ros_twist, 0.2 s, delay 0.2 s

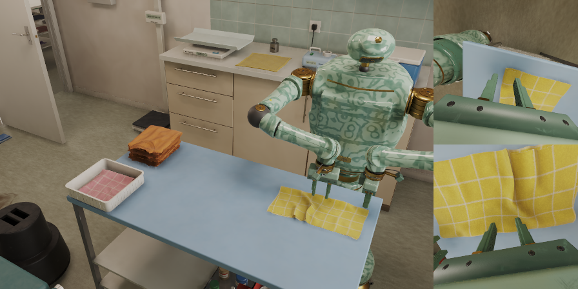R 401 -29 50, 1 1 -100, 12 -99 0, 40. L 358 140 45, -1 -1 -100, 100 0 -1, 34. Base. Camera 1611 196 1001, -74 -42 -52, -49 87 -2

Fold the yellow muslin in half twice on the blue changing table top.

right_twist: {linear: {x: -0.019, y: -0.065, z: 0.004}, angular: {x: 0.01, y: -0.01, z: 0.66}}
right_gripper: {position: 0.040}
left_twist: {linear: {x: 0.002, y: -0.001, z: -0.006}, angular: {x: 0.00, y: 0.00, z: 0.00}}
left_gripper: {position: 0.034}
cmd_vel: {linear: {x: 0.000, y: 0.000}, angular: {z: 0.00}}
